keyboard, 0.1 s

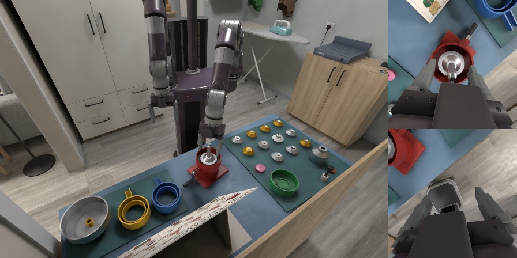R -138 529 705, 1 99 -14, -100 0 -8, 94. L 55 590 569, -10 97 -23, -91 0 42, 70. Base. Camera 740, -1 64 77, 100 1 0

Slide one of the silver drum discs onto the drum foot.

L> d1 r2 w2
